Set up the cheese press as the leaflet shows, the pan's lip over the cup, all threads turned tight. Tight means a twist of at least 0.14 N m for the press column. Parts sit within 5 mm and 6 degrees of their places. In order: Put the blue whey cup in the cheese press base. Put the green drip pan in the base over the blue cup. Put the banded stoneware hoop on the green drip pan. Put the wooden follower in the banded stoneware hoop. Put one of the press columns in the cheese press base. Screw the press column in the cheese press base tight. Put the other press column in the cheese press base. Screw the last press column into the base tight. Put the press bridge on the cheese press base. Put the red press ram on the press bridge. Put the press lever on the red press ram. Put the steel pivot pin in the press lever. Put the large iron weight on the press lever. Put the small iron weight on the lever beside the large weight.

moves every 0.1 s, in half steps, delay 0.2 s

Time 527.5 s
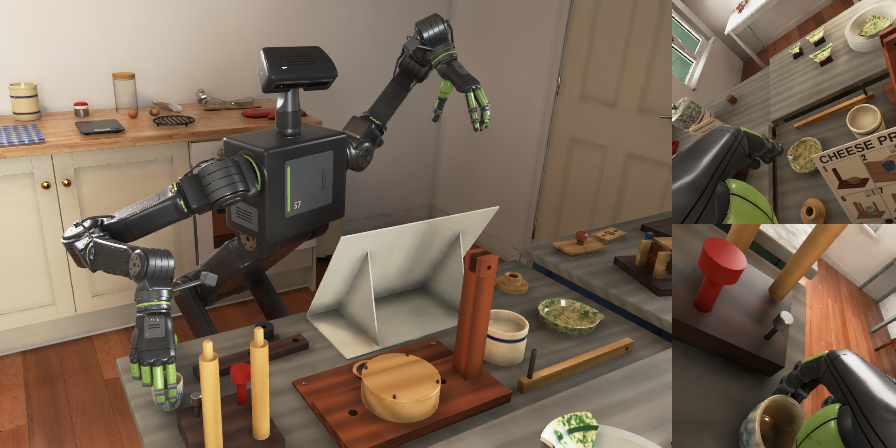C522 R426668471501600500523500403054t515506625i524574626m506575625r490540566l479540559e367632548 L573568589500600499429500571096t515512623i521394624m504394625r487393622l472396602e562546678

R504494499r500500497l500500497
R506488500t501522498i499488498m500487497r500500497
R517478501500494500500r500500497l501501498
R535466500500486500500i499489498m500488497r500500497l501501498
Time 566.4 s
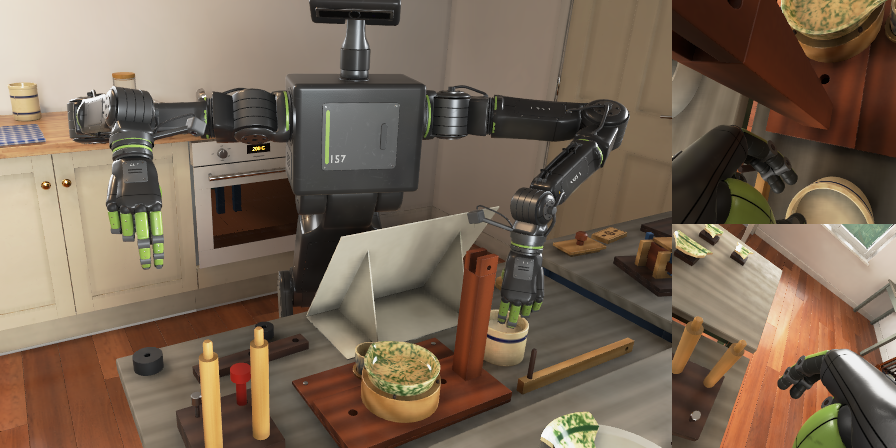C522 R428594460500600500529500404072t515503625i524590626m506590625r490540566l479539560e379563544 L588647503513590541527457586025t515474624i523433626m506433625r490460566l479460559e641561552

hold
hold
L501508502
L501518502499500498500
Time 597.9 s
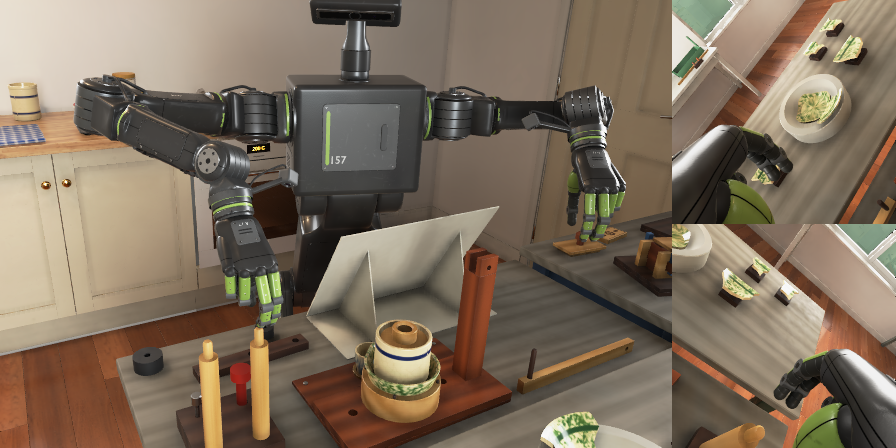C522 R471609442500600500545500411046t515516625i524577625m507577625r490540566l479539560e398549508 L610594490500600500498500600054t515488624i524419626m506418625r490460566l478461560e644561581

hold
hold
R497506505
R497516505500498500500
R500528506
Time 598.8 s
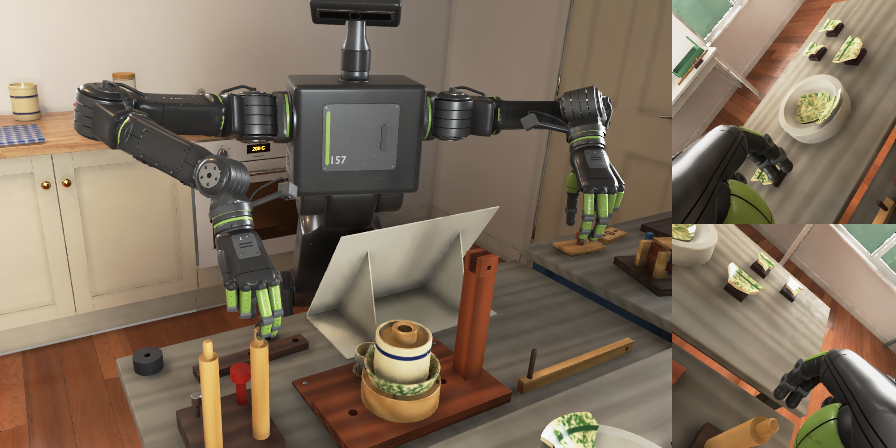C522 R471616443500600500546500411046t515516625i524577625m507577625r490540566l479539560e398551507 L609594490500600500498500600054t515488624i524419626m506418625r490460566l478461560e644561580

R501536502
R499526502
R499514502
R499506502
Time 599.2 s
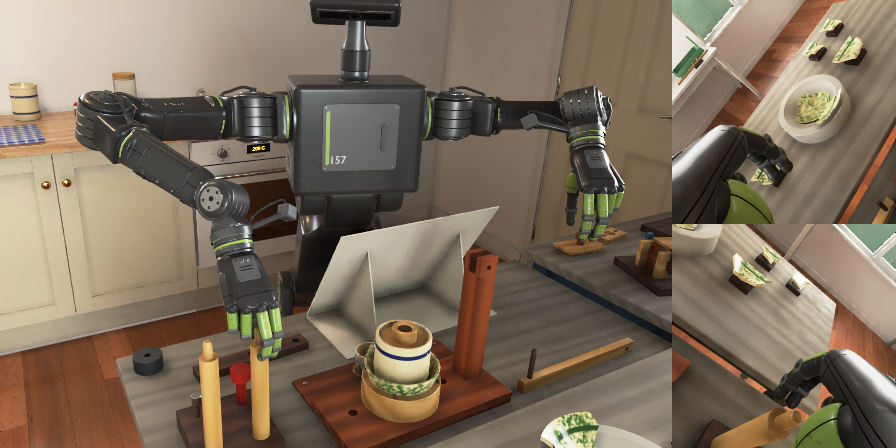C522 R471625443501600500546500411046t515516625i524577625m507577625r490540566l479539560e398555506 L609594489500600500498500600054t515488624i524419626m506418625r490460566l478461560e645561580

hold
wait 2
Rt500505500i500495500m500495500
hold
Rt500505500i500495500m500495500
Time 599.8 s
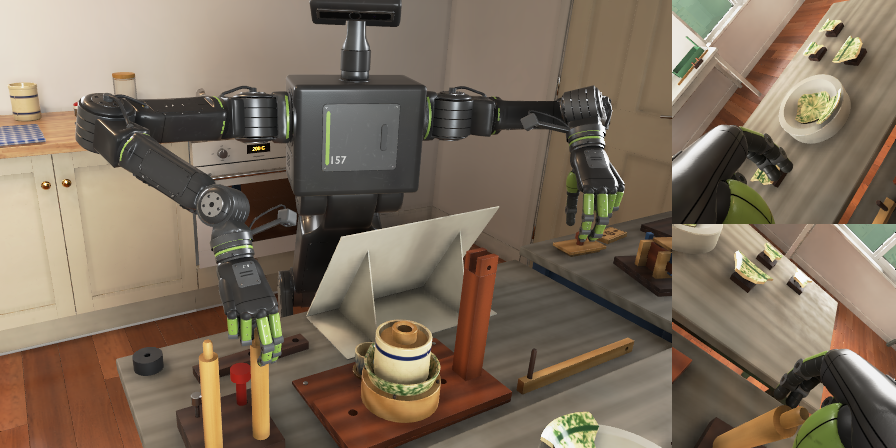C522 R471626443501600500546500411046t515516625i524577625m507577625r490540566l479539560e398556506 L609594490500600500498500600054t515488624i524419626m506418625r490460566l478461560e644561580

Rt500505500i500495500m500495500
Rt500505500i500495500m500495500
Rt500505500i500495500m500494500
Rt500505500i500495500m500494500
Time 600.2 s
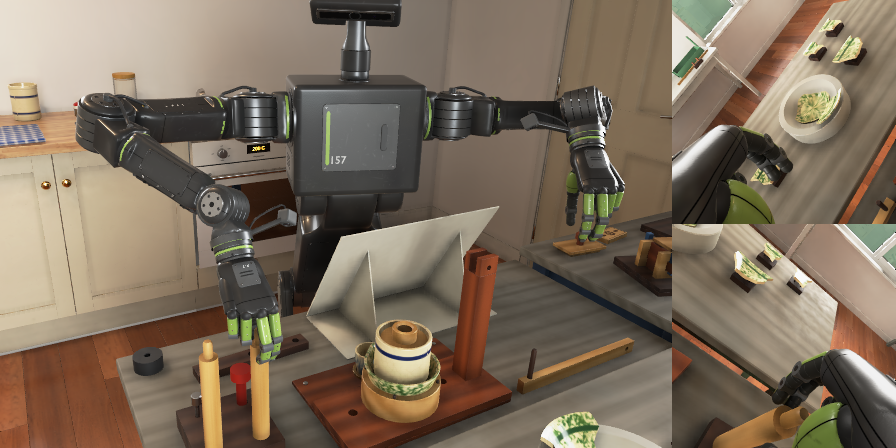C522 R471626443501600500546500411034t515522625i524571625m507571626r490540566l479539560e398556506 L609594490500600500498500600054t515488624i524419626m506418625r490460566l478461560e644561580

Rt500505500i500495500m500494500
Rt500500499i500495500m500499500
Rt500500499i500495500
Rt500506498i500499499m499496498
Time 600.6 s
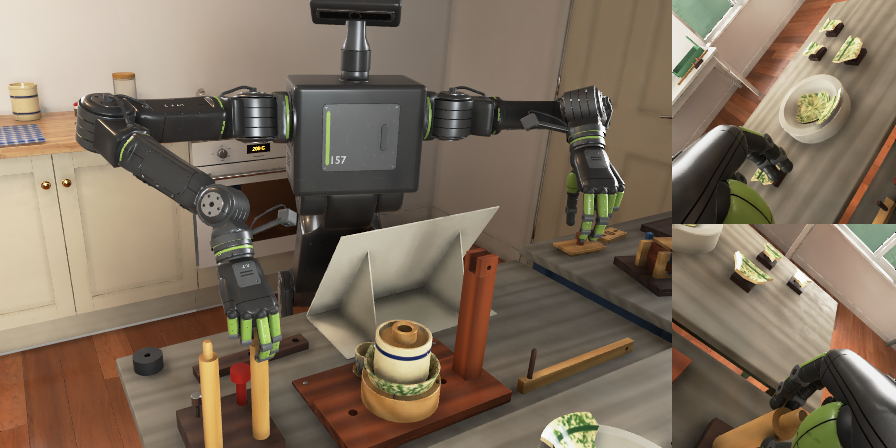C522 R471626443501600500546500411024t515526625i524565625m507565626r490540566l479539560e398556506 L609594490500600500498500600054t515488624i524419626m506418625r490460566l478461560e644561580

Rt501514498i499497499m499493498r500500498l500500498
Rt501517496i499496498m500492497r500500497l500500497
Rt501515497
R499492502t501513497i499494498m500492497r500500497l501500497
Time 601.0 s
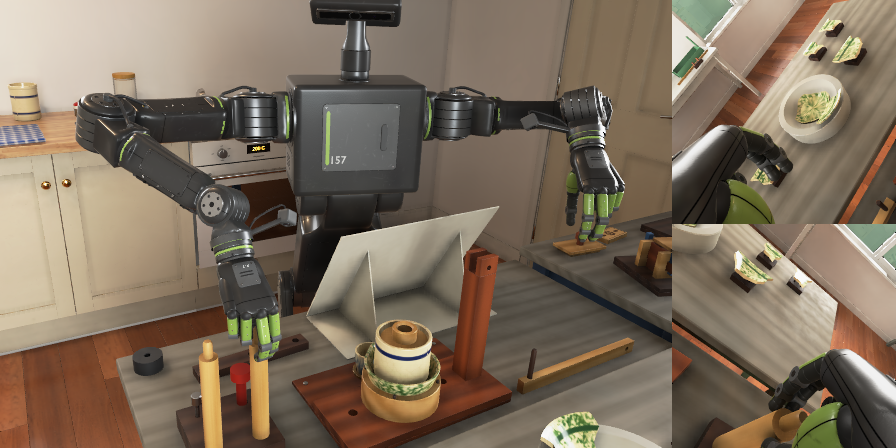C522 R471626443501600500546500411022t515527624i524563625m506564626r490540565l479539559e398556506 L609594489500600500498500600054t515488624i524419626m506418625r490460566l478461560e644561580

R499484502r500500497e499488502
R501466502500498500500r500500497l500500498e502478501
R505446503r500500497l500500498e499478504
R517428509500498500500t500514496l500500498e499478504
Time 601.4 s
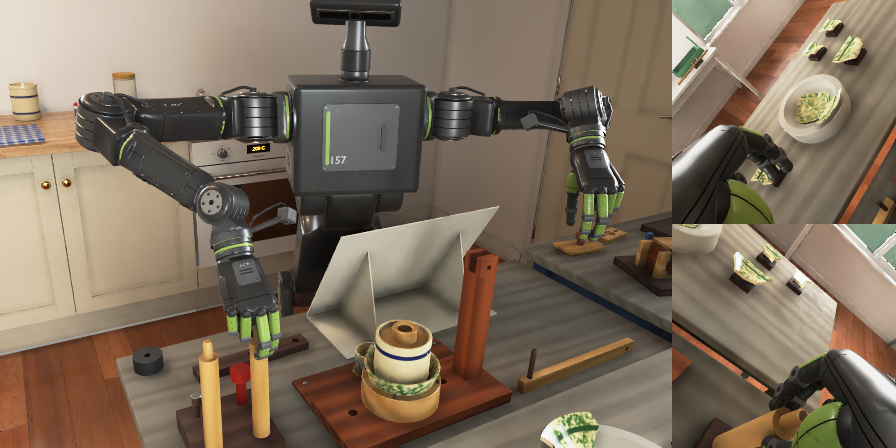C522 R471624443501600500546500411021t516528625i524563625m507564626r491540561l480539555e398553506 L609594489500600500498500600054t515488624i524419626m506418625r490460566l478461560e644561580

R537418518500496500500t501516495i499493498m499491496r500501497l500501498e508468498
R559420530500494500500t501518495m499490496e524462484
R579426539500494500500i499492498m500489496l500501499e536460474
R593432543500494500500r499501499l500501499e548458466
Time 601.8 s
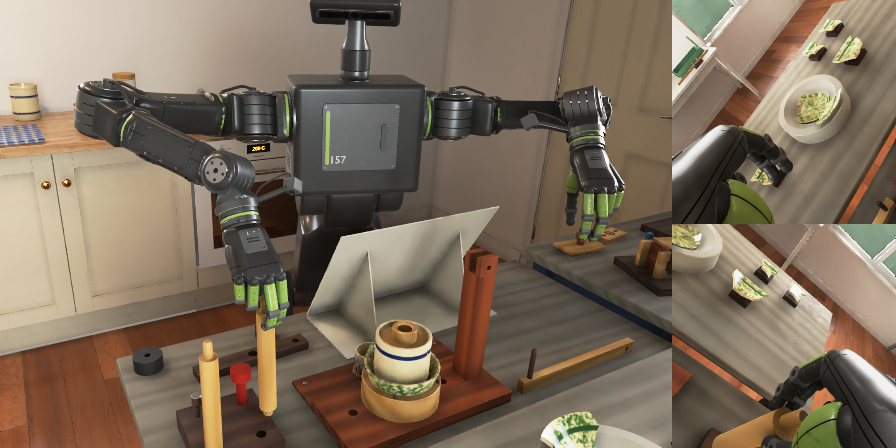C522 R476609446501600500549499413021t515528624i524563625m506564626r491540558l479540553e400547506 L609594490501600500498500600054t515488624i524419626m506418625r490460566l478461560e644561580

R598434545500492500500e558452465
R598438547500492500500e565448467
R599442549499494498500r500502499l500501499 L499498502
R599452549499494498500
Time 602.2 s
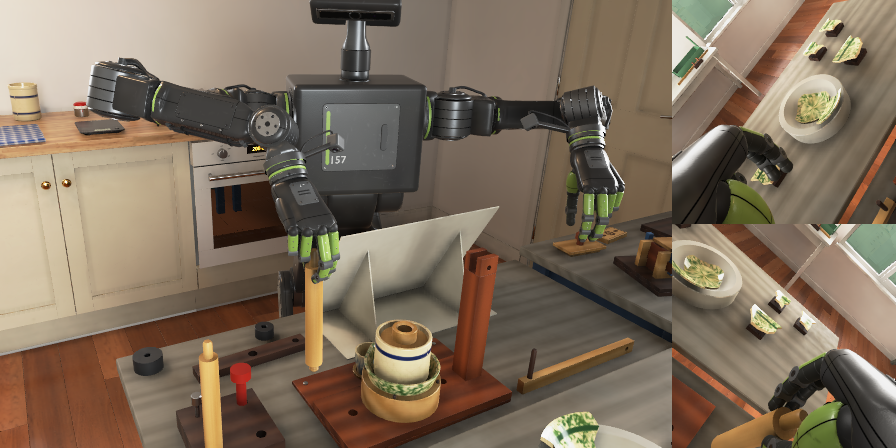C522 R494596454500600500553500415020t515528624i524562625m507564626r490541557l478541552e409539500 L609594489500600500498500600054t515488624i524419626m506418625r490460566l478461560e644561580

R601466551500494500500
R606482551500494500500e598464472
R610496552499492498500e604470477
R608504553499492498500
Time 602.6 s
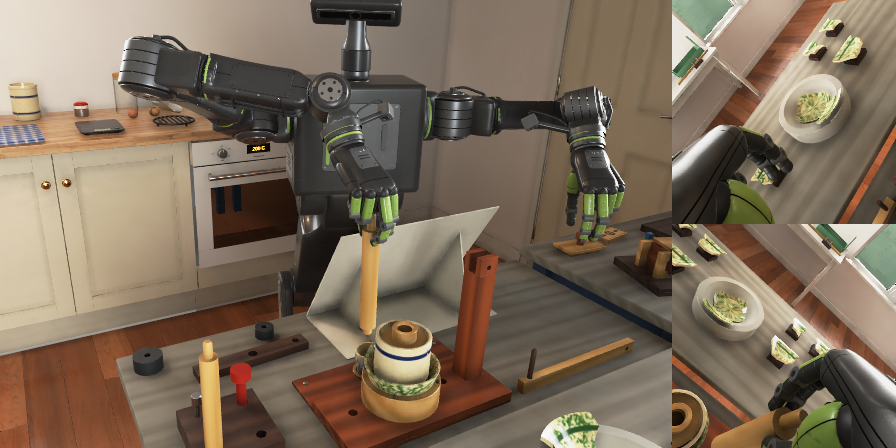C522 R516586465500600500557500418020t515528625i524562625m507564626r490543556l478542551e426530493 L609594490500600500498500600054t515488624i524419626m506418625r490460566l478461560e644561580

R607508555499494498500
R597520550499494498500
R577540541500494500500
R552564528500494500500
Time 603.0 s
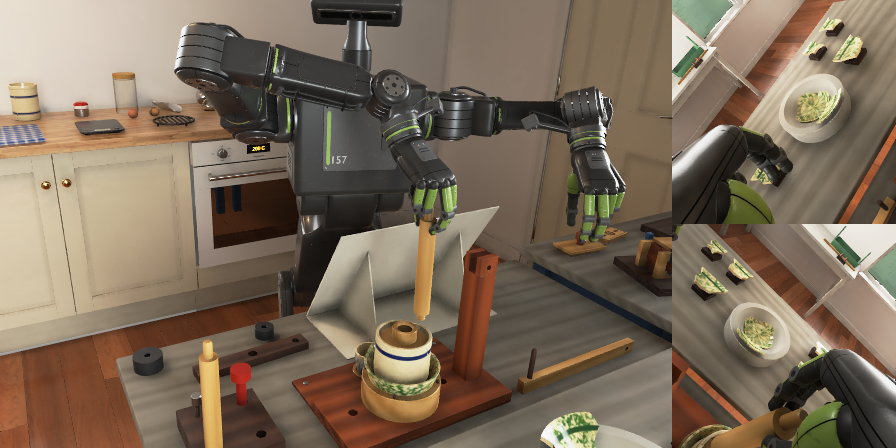C522 R543588478500600499561500421020t515528625i524562625m507564626r490543556l478542551e455525489 L610594490500600500498500600054t515488624i524419626m506418625r490460566l478461560e644561580

R527588515499492498500
R509600508499492498500
R499600504499494498500
R497584503499496498500e517546486
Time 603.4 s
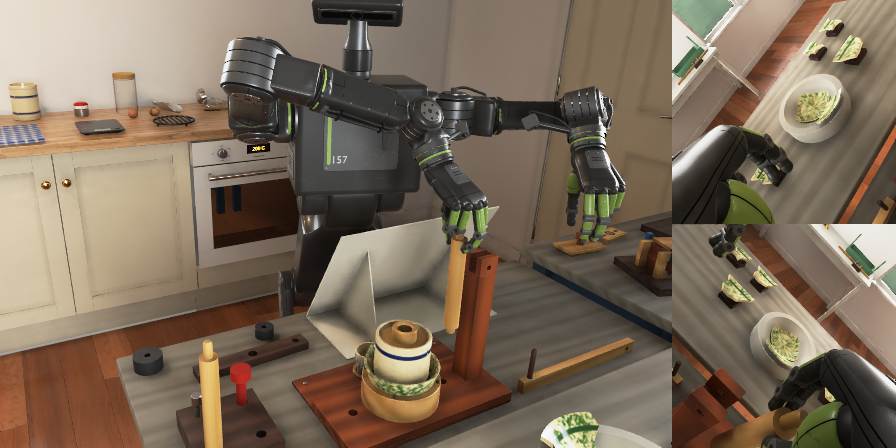C522 R554601482500600500565500424020t515528625i524562625m507564626r490543556l478542551e465531486 L610594490500600500498500600054t515488624i524419626m506418625r490460566l478461560e645561580

R497558503
R499530502500498500500
hold
hold
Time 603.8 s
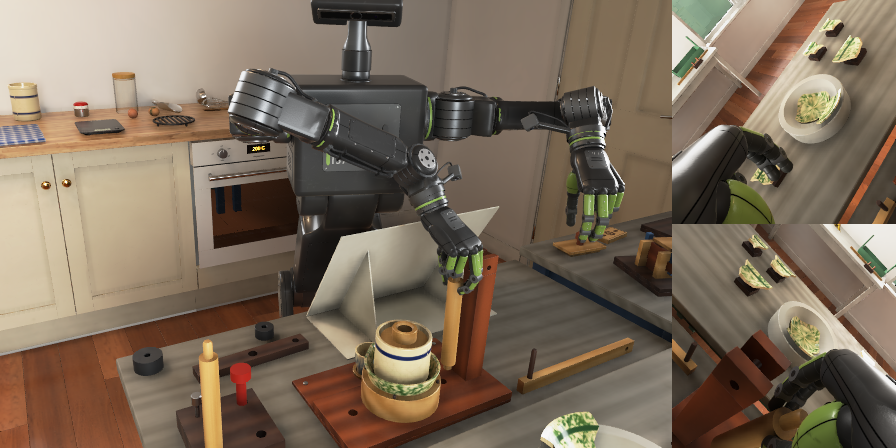C522 R554620483500600500567500426020t515528625i524562625m507564626r490543556l478542551e468542483 L609594489500600500498500600054t515488624i524419626m506418625r490460566l478461560e645561580

hold
hold
hold
R496498501
hold
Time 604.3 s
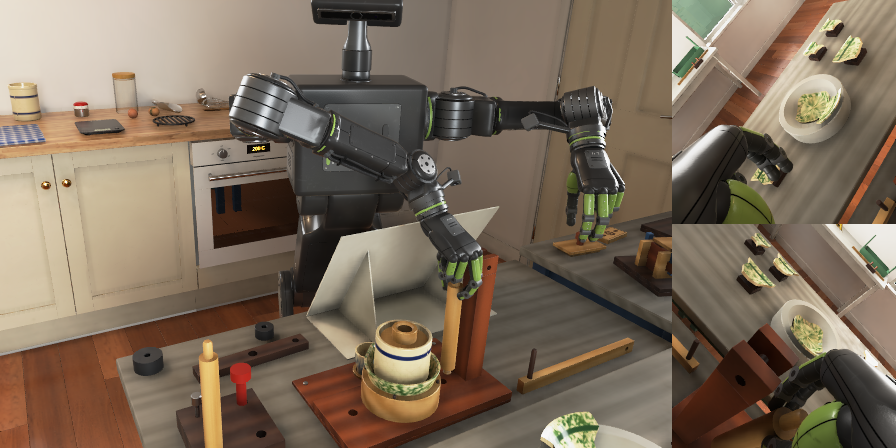C522 R554621483500600500568500426020t515528625i524562625m507564626r490543556l478542551e469543483 L609594490500600500498500600054t515488624i524419626m506418625r490460566l478461560e644561580

hold
R498496501
hold
R496498501
R495506504499500502500
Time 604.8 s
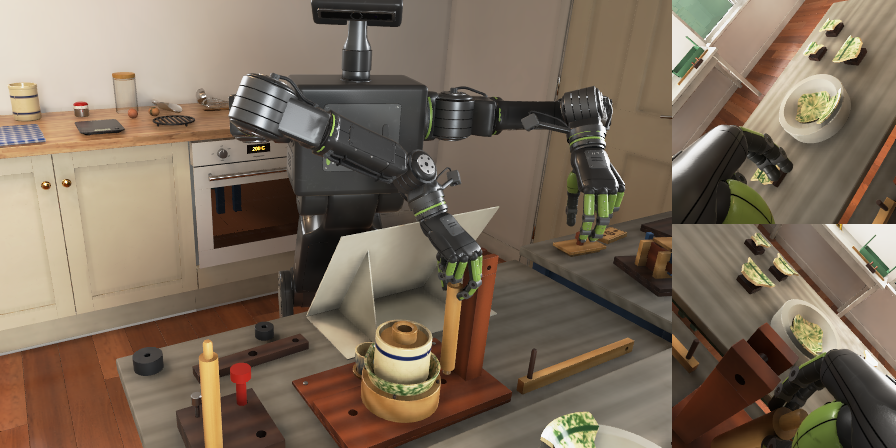C522 R554621483500600500568500426020t515528625i524562625m507564626r490543556l478542551e469543483 L609594490500600500498500600054t515488624i524419626m506418625r490460566l478461560e645561580

R495514504
R497516503499500502500
R497514503
R496508501
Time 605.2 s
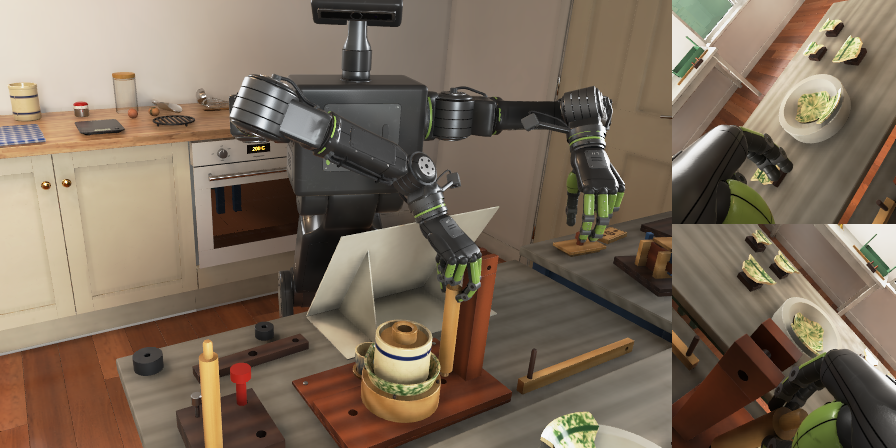C522 R553623483499600500568501426020t515528625i524562625m507564626r490543556l478542551e469543483 L609594490500600500498500600054t515488624i524419626m506418625r490460566l478461560e645561580

hold
hold
R497498503
hold
